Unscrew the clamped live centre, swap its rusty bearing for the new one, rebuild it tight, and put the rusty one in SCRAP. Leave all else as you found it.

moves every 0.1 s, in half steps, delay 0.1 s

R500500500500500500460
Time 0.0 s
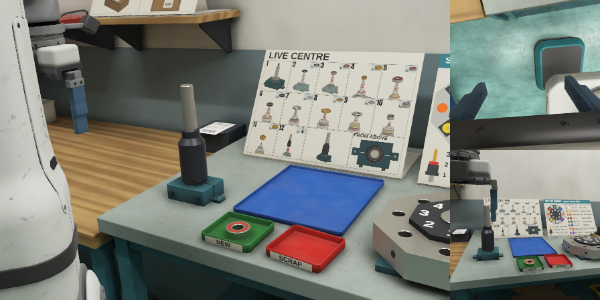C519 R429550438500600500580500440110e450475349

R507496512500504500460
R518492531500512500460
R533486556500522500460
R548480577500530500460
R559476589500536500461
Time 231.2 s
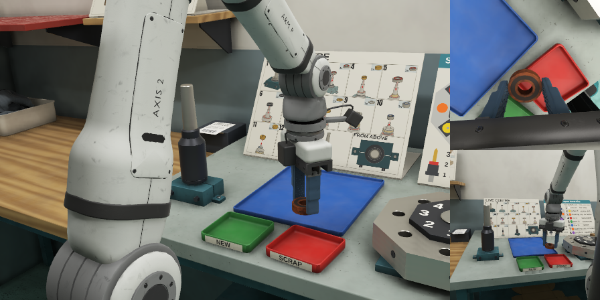C519 R530595442500600500528500404046e484480385

R494530462
R499526488
hold
hold
hold
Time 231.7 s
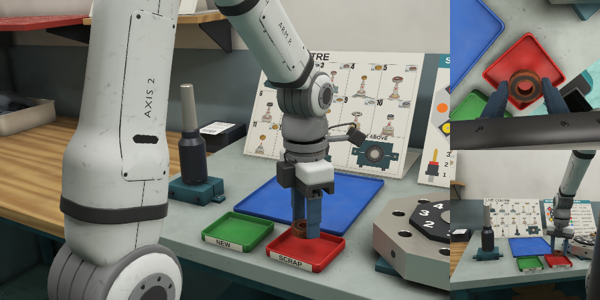C519 R528600431500600500528500404046e482479381

R500516502
R498532504
R498540504
R500534502
R500524498
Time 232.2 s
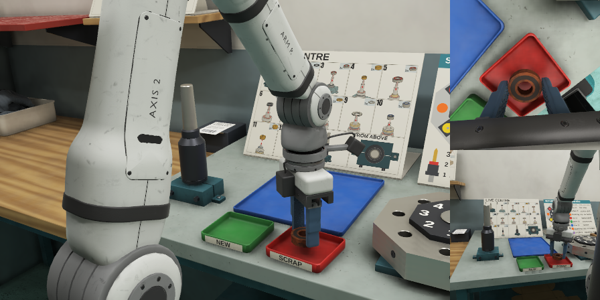C519 R528606432500600500527500404046e486480385

R500514498
hold
R500502500
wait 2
R500502500500500500510
hold
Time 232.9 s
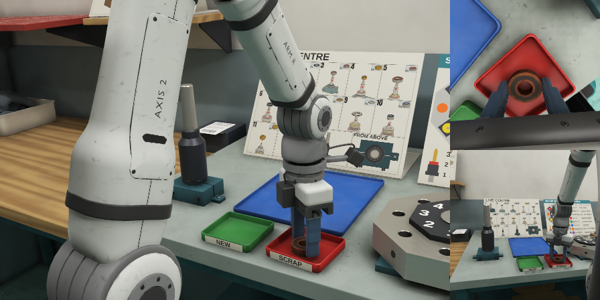C519 R528609432500600500527500404046e487481386

hold
hold
hold
hold
R500488500
R500470500
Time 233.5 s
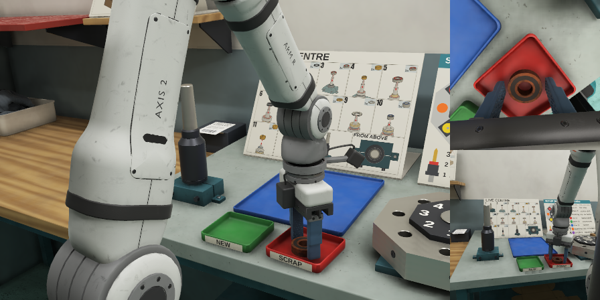C519 R528609432500600500527500404056e487481386

R500448500500500500534
R500426502
R500414500
R500410500
R500422500
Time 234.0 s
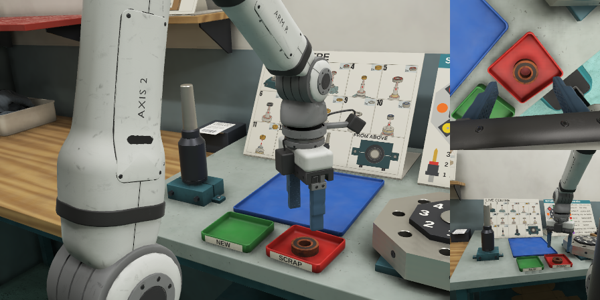C519 R528592432500600500527500404082e480478378

R502442502
R500466500
R500486500
hold
hold
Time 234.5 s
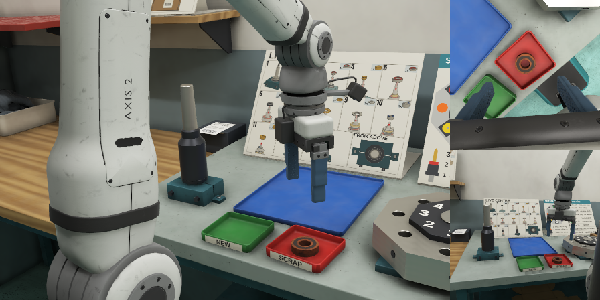C519 R528581432500600500527500404090e474476372

hold
hold
hold
hold
hold
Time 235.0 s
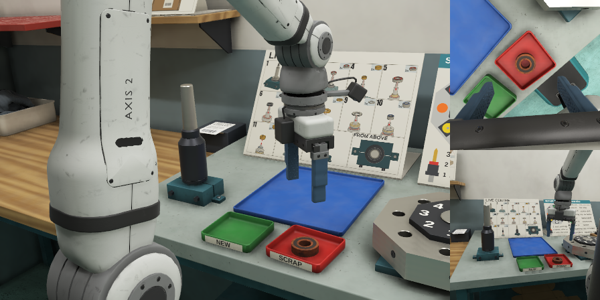C519 R528581432500600500527500404090e475476372

hold
hold
hold
hold
hold
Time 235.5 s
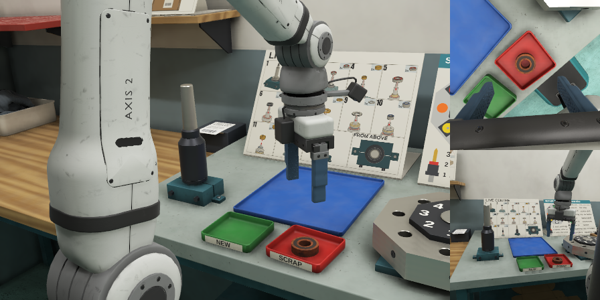C519 R528581432500600500527500404090e475476372

done
